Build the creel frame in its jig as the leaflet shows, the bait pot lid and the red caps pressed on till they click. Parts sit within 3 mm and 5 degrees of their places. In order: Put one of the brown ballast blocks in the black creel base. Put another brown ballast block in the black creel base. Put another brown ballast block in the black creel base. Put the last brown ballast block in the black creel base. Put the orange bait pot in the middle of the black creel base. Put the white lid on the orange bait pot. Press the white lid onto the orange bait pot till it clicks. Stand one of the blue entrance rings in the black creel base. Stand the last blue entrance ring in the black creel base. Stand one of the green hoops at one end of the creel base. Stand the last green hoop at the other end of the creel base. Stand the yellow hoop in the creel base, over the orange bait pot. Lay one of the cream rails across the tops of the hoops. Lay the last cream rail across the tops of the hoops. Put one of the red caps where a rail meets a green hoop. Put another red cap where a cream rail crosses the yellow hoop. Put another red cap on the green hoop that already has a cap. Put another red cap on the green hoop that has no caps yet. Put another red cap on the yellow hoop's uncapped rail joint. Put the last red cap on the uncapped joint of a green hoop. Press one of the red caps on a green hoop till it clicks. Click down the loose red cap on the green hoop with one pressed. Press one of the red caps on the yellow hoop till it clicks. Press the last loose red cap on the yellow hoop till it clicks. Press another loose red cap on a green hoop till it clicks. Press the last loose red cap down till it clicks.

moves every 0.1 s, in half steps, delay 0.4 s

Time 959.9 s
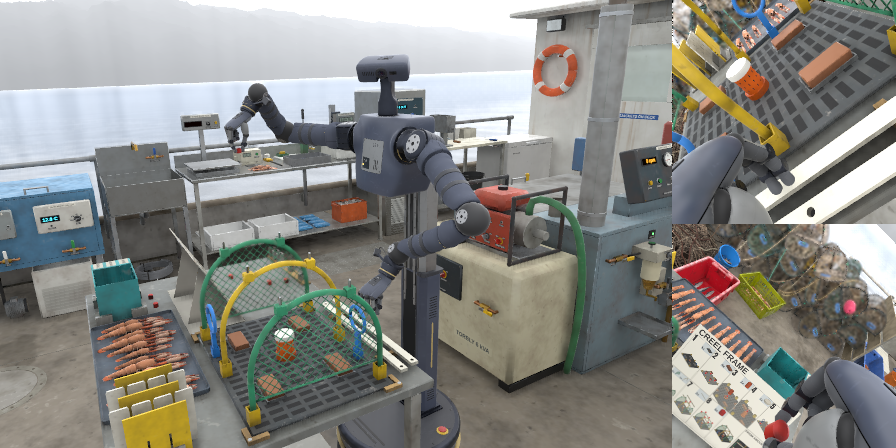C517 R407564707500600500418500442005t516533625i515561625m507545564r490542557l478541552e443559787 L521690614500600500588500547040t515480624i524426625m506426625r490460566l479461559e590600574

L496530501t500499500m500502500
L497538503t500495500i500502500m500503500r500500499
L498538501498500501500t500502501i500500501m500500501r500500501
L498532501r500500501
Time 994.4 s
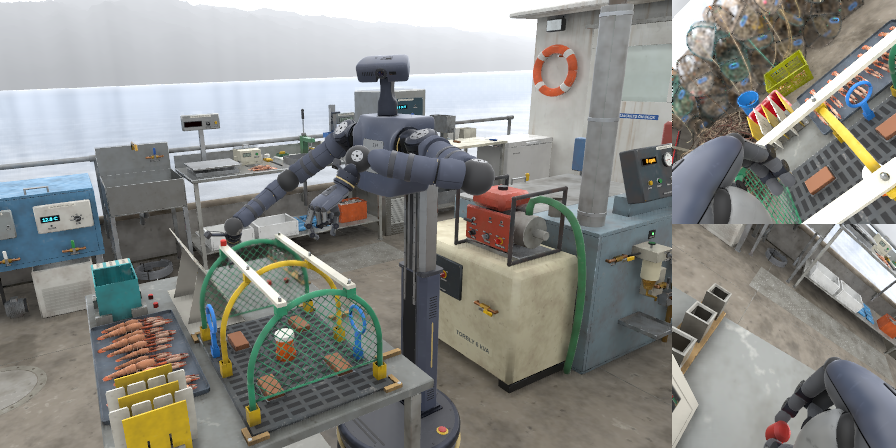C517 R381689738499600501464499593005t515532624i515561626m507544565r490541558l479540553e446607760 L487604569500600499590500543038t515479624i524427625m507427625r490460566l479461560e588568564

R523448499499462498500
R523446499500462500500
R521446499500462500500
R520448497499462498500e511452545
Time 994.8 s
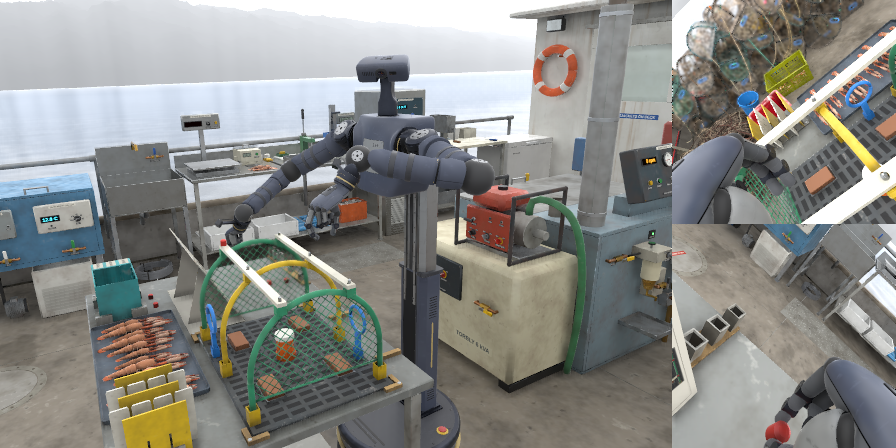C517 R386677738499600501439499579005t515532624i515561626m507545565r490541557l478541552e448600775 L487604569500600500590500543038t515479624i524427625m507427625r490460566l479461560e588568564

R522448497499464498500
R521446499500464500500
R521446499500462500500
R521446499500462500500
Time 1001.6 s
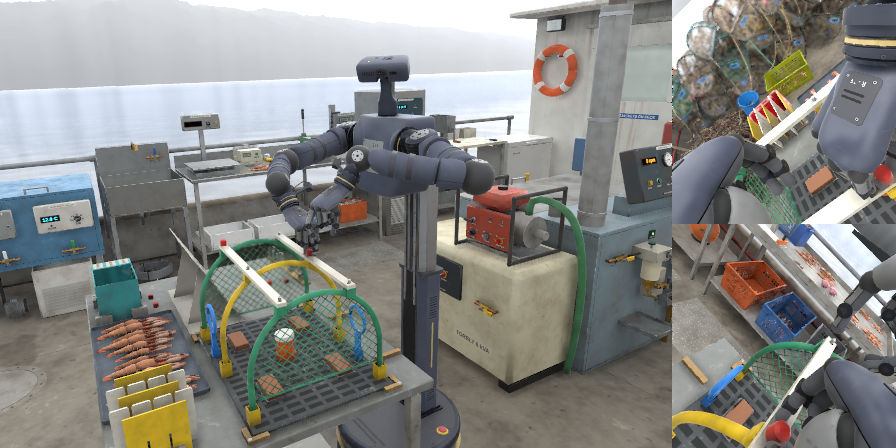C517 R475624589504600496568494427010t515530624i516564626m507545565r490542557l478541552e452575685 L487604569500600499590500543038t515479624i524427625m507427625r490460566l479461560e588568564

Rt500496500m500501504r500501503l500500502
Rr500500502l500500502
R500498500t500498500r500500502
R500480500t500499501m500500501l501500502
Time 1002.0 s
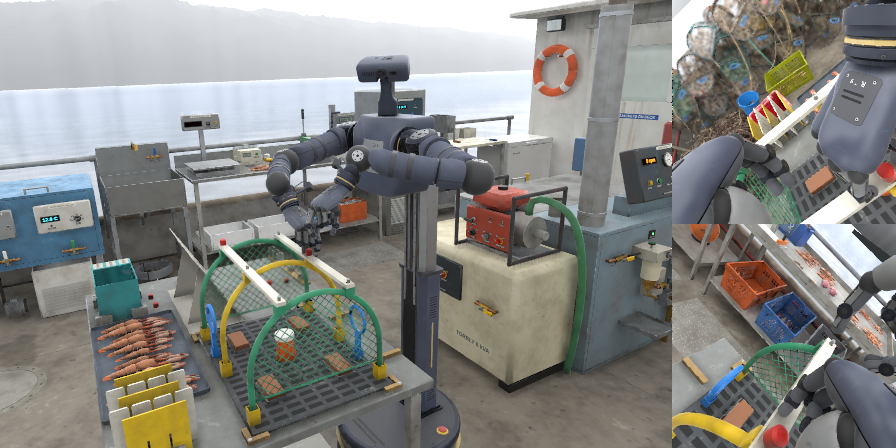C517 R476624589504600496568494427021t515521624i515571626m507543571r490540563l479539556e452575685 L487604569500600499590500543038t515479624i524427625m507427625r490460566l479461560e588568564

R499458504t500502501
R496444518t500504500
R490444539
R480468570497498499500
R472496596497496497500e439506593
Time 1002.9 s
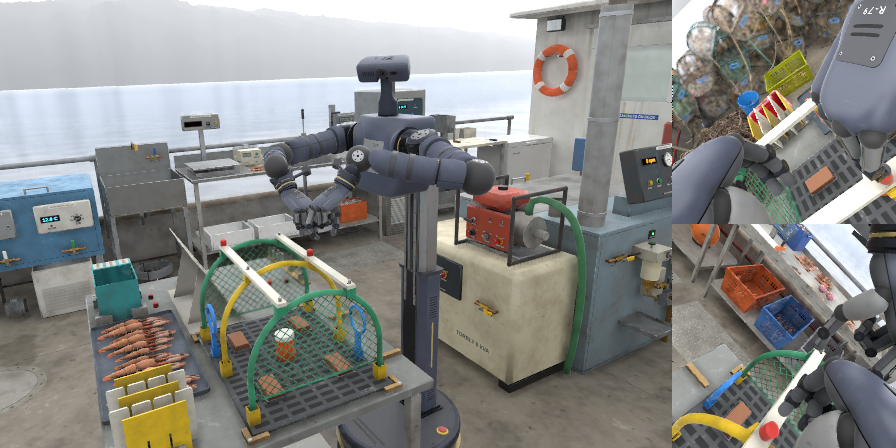C517 R474613597503600495569494427021t515522624i515571626m507544574r490540566l479539559e445570694 L488605569500600500590500543038t515479624i524427625m507427625r490460566l479461560e588568564

R471514607
R467514607
R459516603503502501500
R451514599505504502500e499496596
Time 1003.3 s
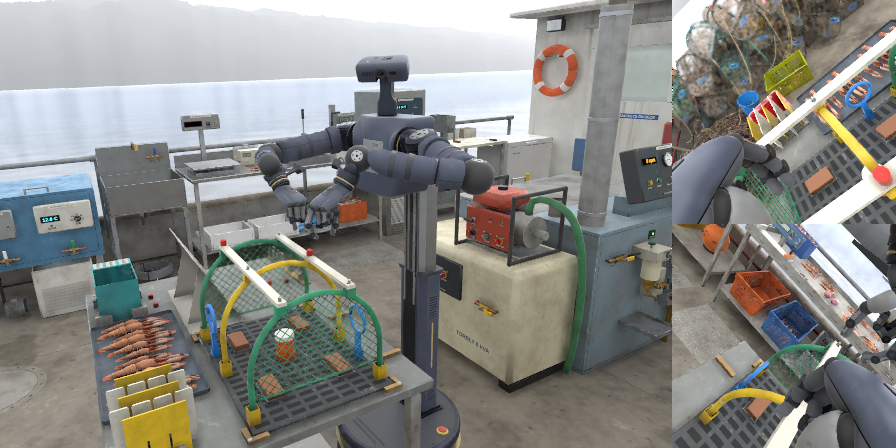C517 R467615620505600493570491429021t515522624i515571626m507544574r490540566l479539559e434573716 L487604569500600500590500543038t515479624i524427625m507427625r490460566l479461560e588568564

R443512592508508506500e503486588
R436514585511512507500e507486582
R435522581511516509500e511488575
R436530579513516508500
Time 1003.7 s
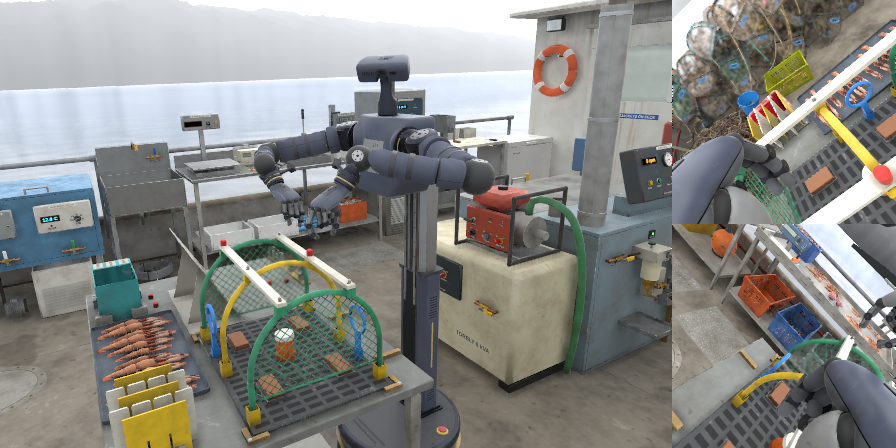C517 R459618643505600493570491430021t515522624i515571626m507544574r490540566l479539559e431575740 L487604569500600500590500543038t515479624i524427625m507427625r490460566l479461560e588568564

R444544578513514508500
R454562575511512507500
R469576570506508504500
R478584565505506502500
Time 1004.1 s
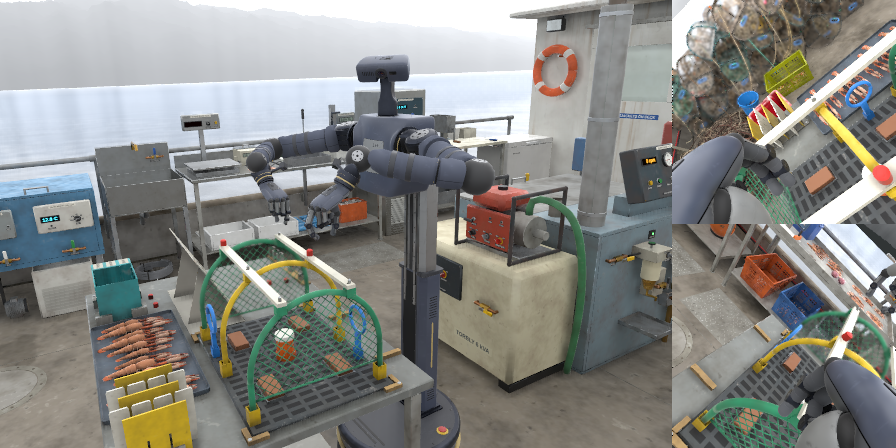C517 R446622663500600499564499423021t515522624i515571626m507544574r490540566l479539559e432573758 L487605569500600500590500543038t515479624i524427625m507427625r490460566l479461560e588568564

R481588562505504502500e519516538
R483590561503504503500 Le502494499
R483590561503504503500
R483590561503504503500
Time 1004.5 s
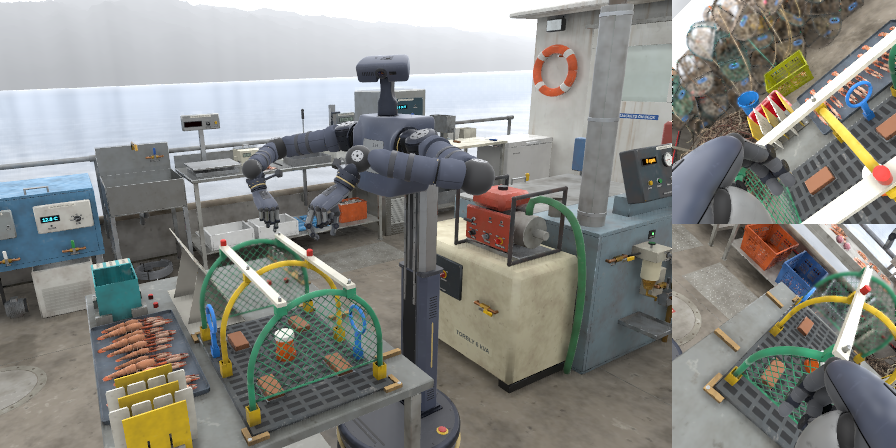C517 R436634679496600506557507418021t515522624i515571626m507544574r490540566l479539559e436575771 L487604569500600499590500543038t515479624i524427625m507427625r490460566l479461560e588568564

R483588561503504503500
R483588563505504502500
R483590563505504502500
R485588560503504503500
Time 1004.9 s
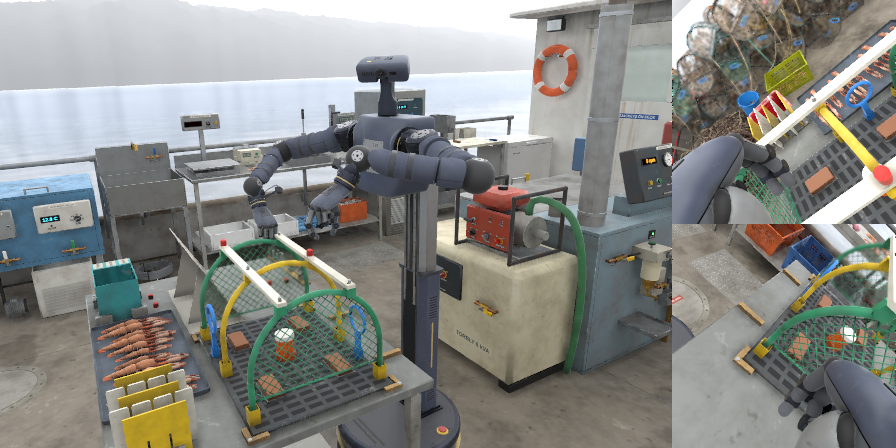C517 R432654693494599509554511417021t515522624i515571626m507544574r490540566l479539559e441579778 L487604569500600499590500543038t515479624i524427625m507427625r490460566l479461560e588567563

R485584556503504503500e509520501
R486576551503504503500
R489560542
R493542530503502501500 L500500500
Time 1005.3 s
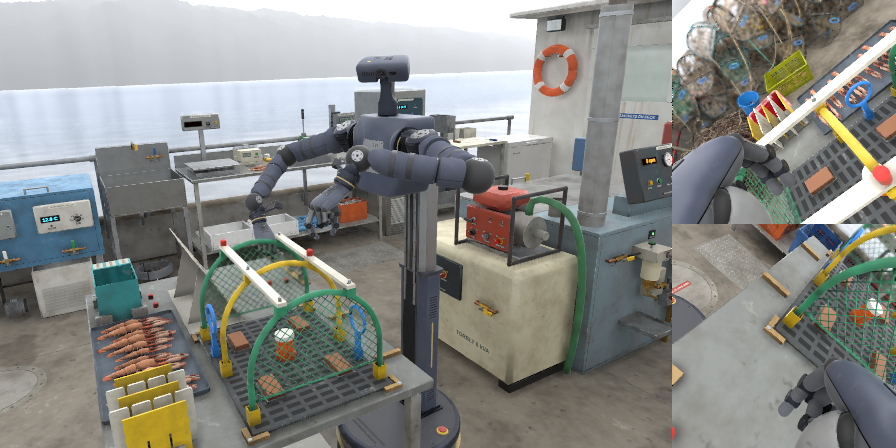C517 R428674707493599513551514415021t515522624i515571626m507544574r490540566l479539559e444585782 L487604569500600499590500543038t515479624i524427625m507427625r490460566l479461560e588567564

R496520514
R499506503
hold
hold
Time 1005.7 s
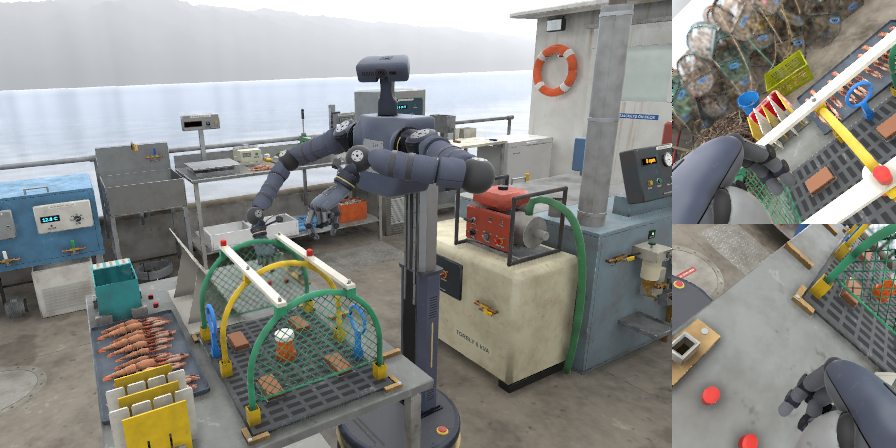C517 R425690718492599515549517414021t515522624i515571626m507544574r490540566l479539559e447590782 L487604569500600499590500543038t515479624i524427625m507427625r490460566l479461560e588567564

R499514498t500502500i500498500
R499532498t500504499i500495499m500500499r500500499
R500540500t500502500i500498500m499500500r500499500
R500538500498500501500t500503500i500496500r500500499
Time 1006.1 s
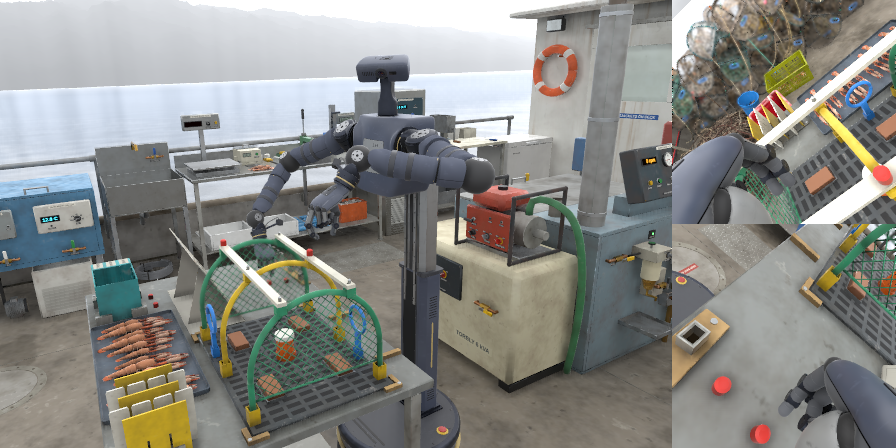C517 R424693720492598516548518414021t515522624i515571626m507544574r490540566l479539559e447591782 L487604569500600499590500543038t515479624i524427625m507427625r490460566l479461560e588567563

R500532500t500500501i500501500m500500501r500500501
R502526499
R500514500t500499500
R500504500
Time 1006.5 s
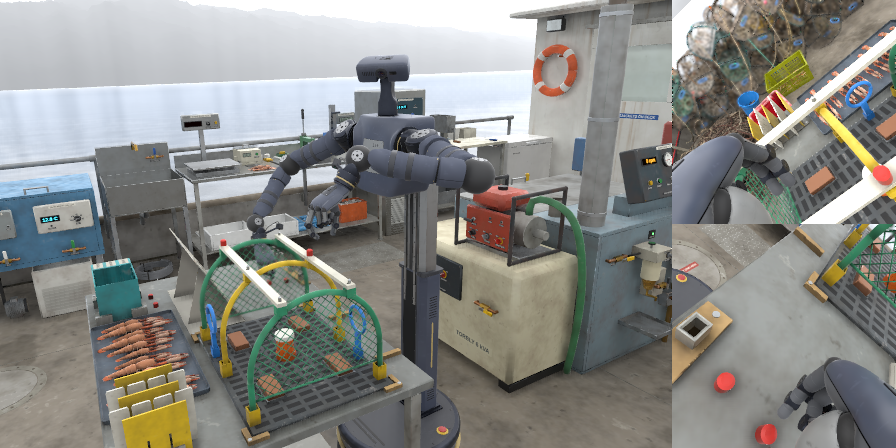C517 R424698720492598516548518414017t515524624i515568625m506544573r490540566l479539559e447595779 L487604569500600499590500543038t515479624i524427625m507427625r490460566l479461560e588567563

Ri499503501
hold
Rt500504500i499499501
Rt500505500i500497500
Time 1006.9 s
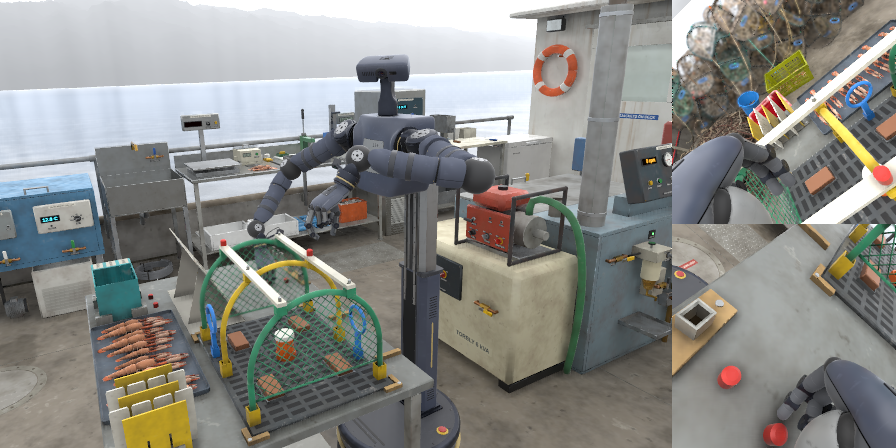C517 R424704719492599515548517414016t515524625i516567625m506543574r490540566l479539559e448598777 L487604569500600499590500543038t515479624i524427625m507427625r490460566l479461560e588567563

Ri500496500
Rt500504500i500496500
Rt500504500i500496500
Rt500504500i500496500
Rt500500499i499500500
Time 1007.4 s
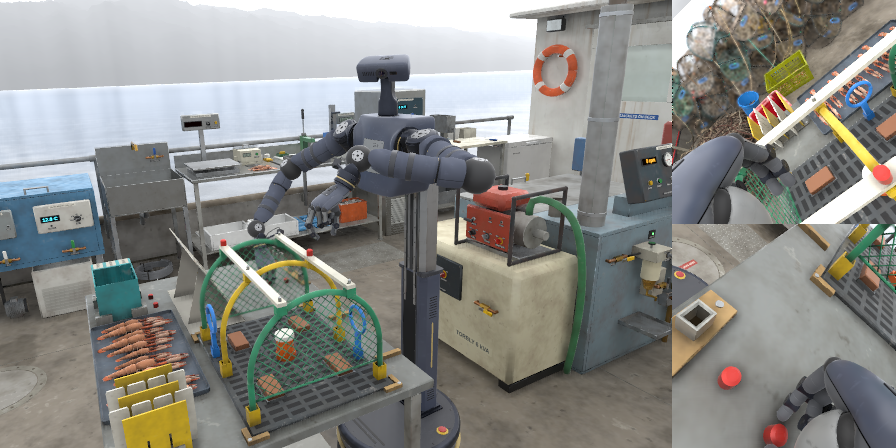C517 R424703719492599514548517414012t515528624i515566625m506543574r490540566l479539559e448598777 L488604569500600499590500543038t515479624i524427625m507427625r490460566l479461560e588567564

Rt500504499i500496499m500500499r500500499l500501499
Rt500507498i501494498m500500497r500500497l500500498
Rl501500497
Ri501494498m500500497r500500497l501500497
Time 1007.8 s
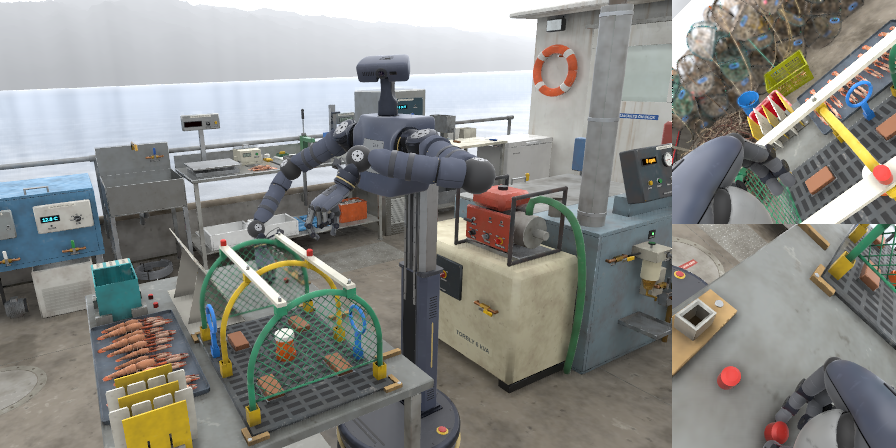C517 R424704719492599514548517414007t515531625i515562625m506543574r490540566l479539559e448598777 L487604569500600499590500543038t515479624i524427625m507427625r490460566l479461560e588567563

Rm500500497r500500497
Rt501506499m500500497r500500497l500500498
R501498502m500500497r500500497l500500498
R500480500
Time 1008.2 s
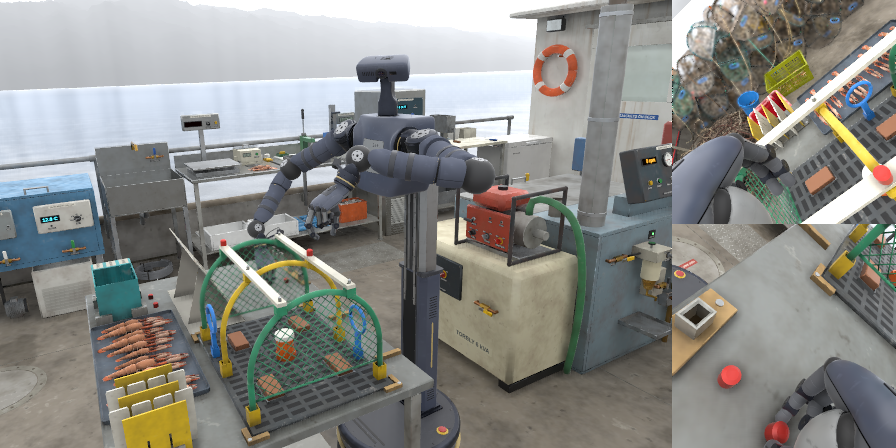C517 R424704719491599515548517414006t515532624i515561625m507544572r490540564l479539557e448598777 L487604569500600499590500543038t515479624i524427625m507427625r490460566l479461560e588567563

R499456496500502500500m500500497r500501498l500501498
R503432484500508500500e491456522
R511420469500516500500e488450521
R515420451500524500500m500501498r500501499l500501499
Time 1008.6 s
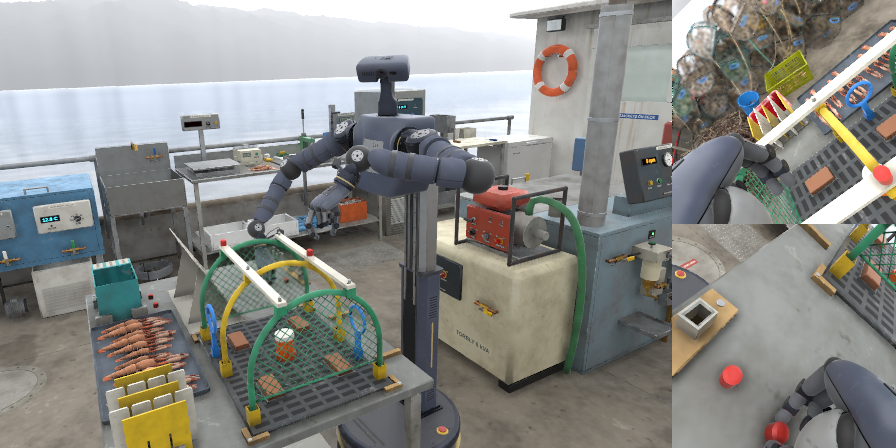C517 R424703720491599515548517414006t515531624i516561625m507544568r490540560l479539554e448598777 L487604569500600499590500543038t515479624i524427625m507427625r490460566l479461560e588567563

R518422437499532498500
R520424430499534498500
R520424428502534499500
R520424428502534499500
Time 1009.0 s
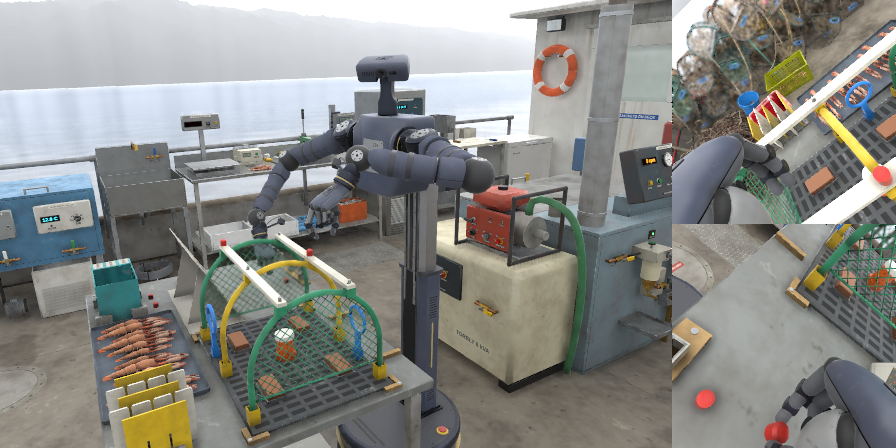C517 R425688715492598516541517410006t515531624i516561625m507544566r490541559l479540553e446590782 L487604569500600499590500543038t515479624i524427625m507427625r490460566l479461560e588567563

R520424430499536498500
R520424430499536498500
R520424430500534500500
R520424430500534500500
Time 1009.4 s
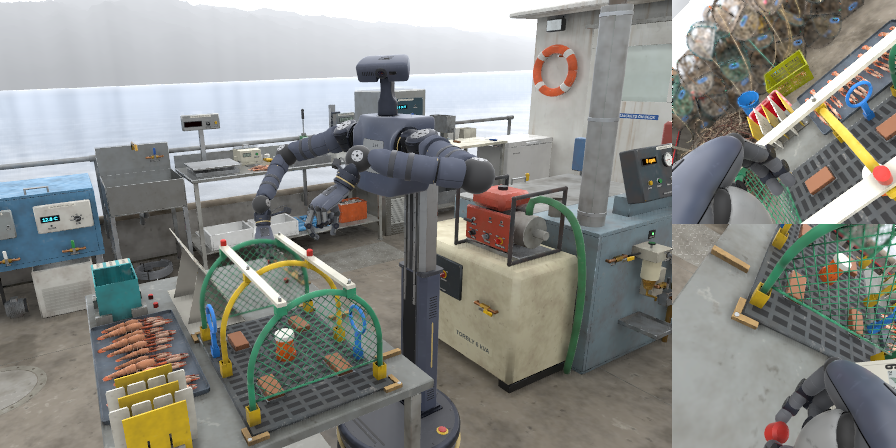C517 R430672699496598517518518403007t515531624i516561625m507545564r490542558l478541552e444583782 L487604569500600499590500543038t515479624i524427625m507427625r490460566l479461560e588567563

R520424430499536498500e476488453
R520424430499536498500t502507498r500501499
R520424430500534500500
R520424430500534500500
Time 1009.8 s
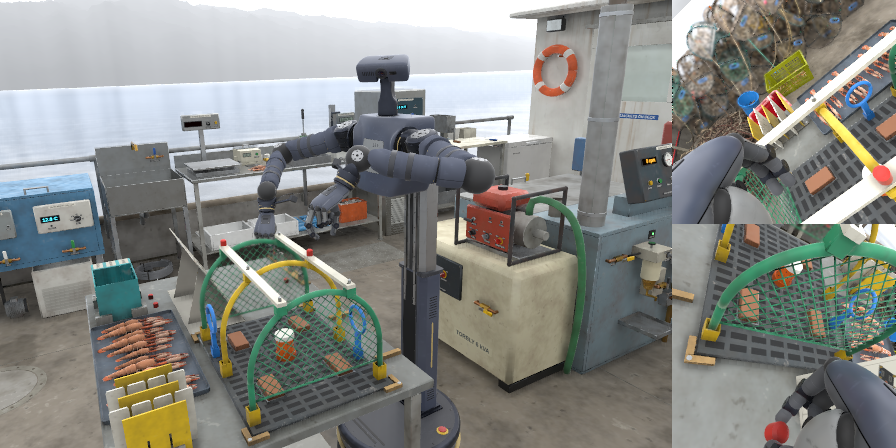C517 R434655684501598517492517402007t515531624i516561625m507545564r490542558l478541552e440581777 L487604569500600499590500543038t515479624i524427625m507427625r490460566l479461560e588567563

R521424432500534500500
R521424432500534500500
R520424430500534500500
R520424430500534500500e487466407
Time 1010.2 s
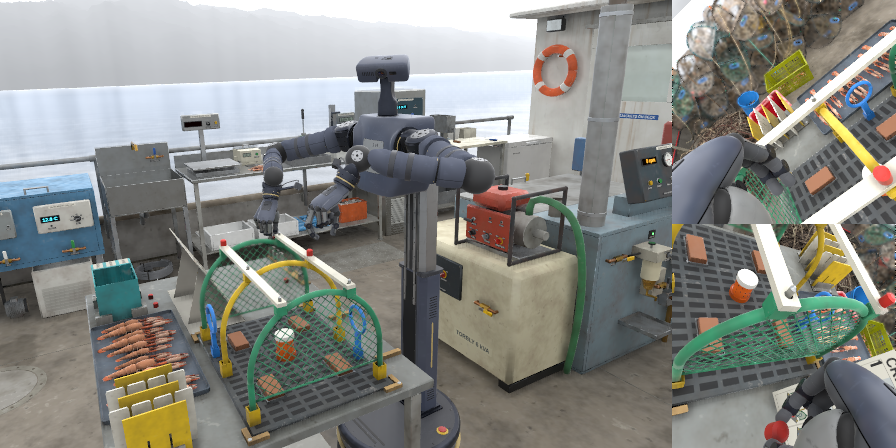C517 R438640671505599516470517406006t516532624i516562625m507545564r490542557l478541552e435579765 L487604569500600499590500543038t515479624i524427625m507427625r490460566l479461560e588567563

R521430432500534500500e494462403
R518454437500532500500e501476411
R516486448500526500500e506494430
R509514470500514500500e505506465
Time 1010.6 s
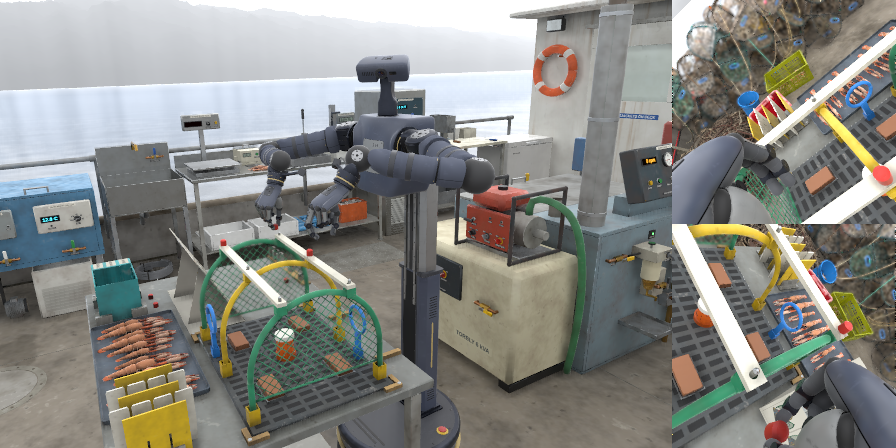C517 R443622653509599514445517419006t516532624i516562625m507545564r490542557l478541552e431575748 L487604569500600499590500543038t515479624i524427625m507427625r490460566l479461560e588567563

R503530490
R499524503
R499510504
hold
